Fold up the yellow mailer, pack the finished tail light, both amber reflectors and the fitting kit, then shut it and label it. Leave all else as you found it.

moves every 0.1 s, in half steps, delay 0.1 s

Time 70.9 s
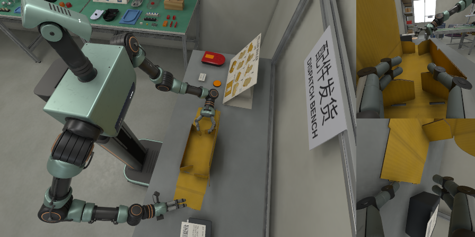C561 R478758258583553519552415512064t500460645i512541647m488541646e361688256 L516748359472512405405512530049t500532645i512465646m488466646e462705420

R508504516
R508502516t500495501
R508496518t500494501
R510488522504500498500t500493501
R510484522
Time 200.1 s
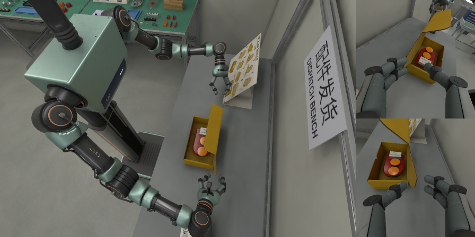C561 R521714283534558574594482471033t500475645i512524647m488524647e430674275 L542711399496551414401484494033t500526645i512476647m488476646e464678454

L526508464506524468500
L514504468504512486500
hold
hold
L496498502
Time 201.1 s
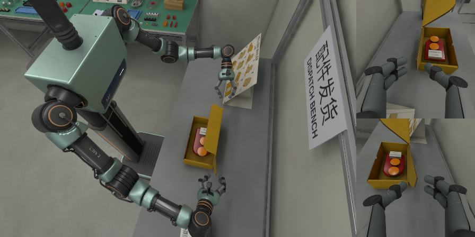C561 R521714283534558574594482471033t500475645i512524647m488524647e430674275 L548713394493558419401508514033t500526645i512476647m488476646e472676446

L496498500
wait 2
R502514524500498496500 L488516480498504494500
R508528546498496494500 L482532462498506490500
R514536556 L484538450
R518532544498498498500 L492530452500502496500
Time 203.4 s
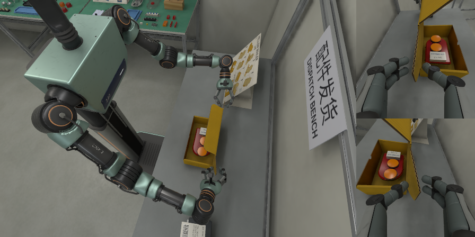C561 R524721293534557575594479474025t500478646i512519647m488520647e432676282 L545721384494557418402513517024t500521645i512480647m488479646e470678439

Ri500494500m500495500 Lt500495500i500505500m500504500
Rt500506500i500494500m500495500 Lt500495500i500505500m500504500
Rt500506500i500494500m500495500 Lt500495500i500505500m500504500
Rt500506500i500494500m500495500 Lt500495500i500505500m500504500
Rt500506500i500494500m500495500 Lt500495500i500506500m500504500
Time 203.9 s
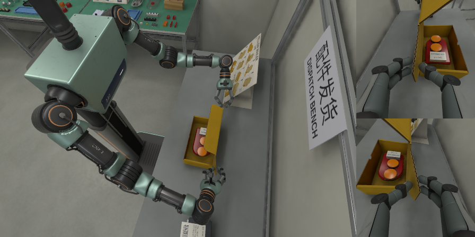C561 R524721293534557575594479474009t500486646i512511647m488513647e432676282 L545721384494557418402513517011t500514645i512487647m488485646e470678439

Rt500506500i500494500m500494500 Lt500495500i500506500m500505500
Rt500501500i500499500m500494500 Lt500495500i500506500
Rt500503499i500497499m500499500 Lt500499500i500501499m500505500
Rt500507497i500493497m500497498 Lm500505500
Rt500511495i500491496m500495497 Lt500501499m500505500
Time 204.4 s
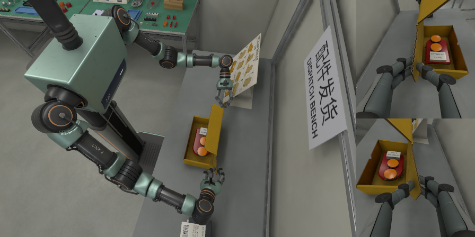C561 R524721293534557575594479474001t500490647i512508648m488508648e432676282 L545721384494557418402513517001t500509646i512491648m488491646e470678439

Rt500513494i500489495m500492496 Lt500496499i500504499m500501500
Rt500512494 Lt500492497i500506498m500502498
Ri500489495 Lt500488495i500509497m500505497
Lt500488494i500509496m500507496
Lt500489495
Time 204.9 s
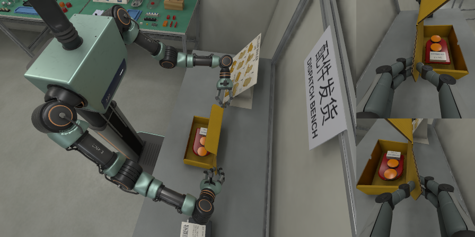C561 R524721293534557575594479474000t500492646i512507647m488508646e432676282 L545721384494557418402513517000t500508646i512492647m488492646e470678439

Li500510496
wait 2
R482500504502522508500 L484498502502478506500
R466500510504542516500 L470498504506456510500
R454500518506556520500 L458498504506444514500
R454500522508558522500 L456498498506442516500
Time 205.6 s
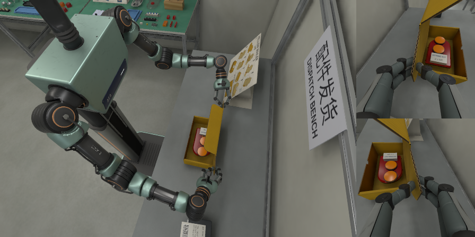C561 R521721294543559568589486456000t500492645i512507647m488509647e424681283 L543721384506560420400508498000t500507645i512493646m488491646e462683443

R464500524510560522500m500490496 L462496492504442516500i500507497m500510496
R474500528510562520500 L468496484502440518500
R478500534510562518500 L468496478500440520500
R480498538510562518500 L466496474500440522500
R480500542514560520500 L466498472496444524500
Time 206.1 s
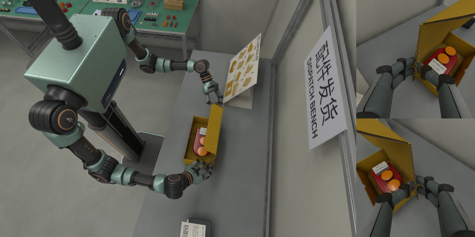C561 R514721299562565544555504417000t500492645i512506647m488508646e402691291 L535721382535565433414494449000t500507645i512492646m488491647e440691444

R484502544520558520500 L468500470490446526500
R488504544528554518500 L470502468484448528500
R490506546532552516500 L472506466478450530500
R488510542536550514500 L470510470474454528500
R486516540540548512500i500492498m500492497 L468516478470458522500
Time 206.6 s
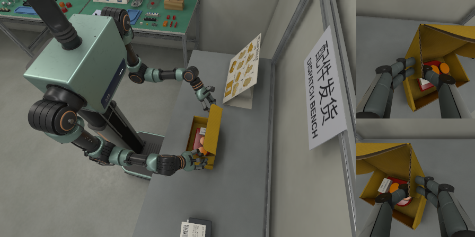C561 R511721308569568526508528404000t500491646i512506646m488507646e395694312 L528722375548568444449470420000t500508646i512492646m488491646e425694430

R474528534532530492500 L460530490470476504500
R458544528516508470500 L450544500474496482500
R450558520504492460500 L446558506480508468500
R454566516498488460500i500488495m500489495 L452564508484510464500
R464566510496488466500 L464564508488510468500
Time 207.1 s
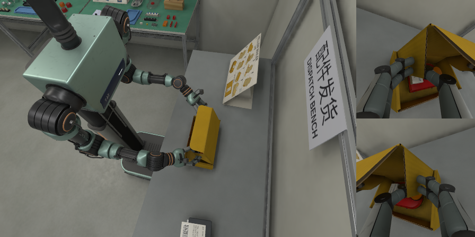C561 R502729314583550525502542409003t500490646i512509648m488511647e380693321 L518730375561549438454458422003t500509646i512490647m488489647e408693430

R472564508496490470500 L474562508490510474500
R482552504496492478500 L484548508492508482500
R492530502 L494526504494506492500i500511497m500513494
hold
hold
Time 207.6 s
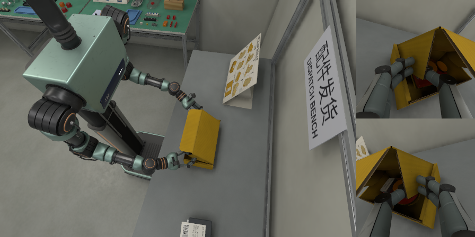C561 R497739315591534526513536408003t500490646i512509647m488511647e373692319 L513739377566534433444463426003t500509646i512490647m488488647e403692435

hold
Rt500507498i500494498m500494498
Rt500500499i500499500m500499500
Rt500498500i500502500m500502500
Rt500498500i500503500m500503500
Rt500497500i500504500m500504500
Rt500493500i500508500m500508500
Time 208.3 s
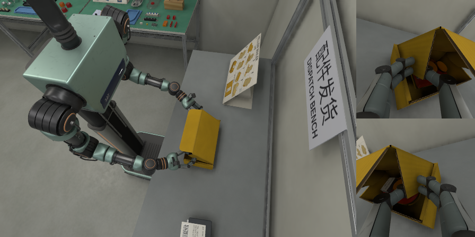C561 R497740315590534527514537408007t500487646i512511647m488513647e373692318 L513739377566534433444463426003t500509646i512490647m488489647e403692435

Rt500486499i500516499m500515499 L500504496
Rt500489499i500516498m500515498
Ri500509499m500513498
Ri500501500m500508499 Li500509497m500514494
Rm500498501
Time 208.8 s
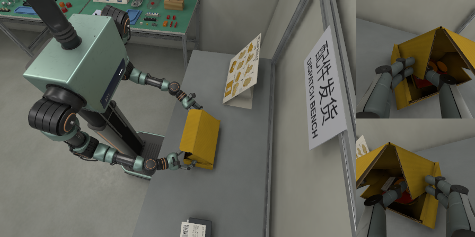C561 R497740315590534528514537408036t500475645i512527646m488529646e373692318 L513739377566534433444463426003t500510646i512491647m488489647e403692435

Rm500494501
Rm500493501
hold
R488498498
R466496496
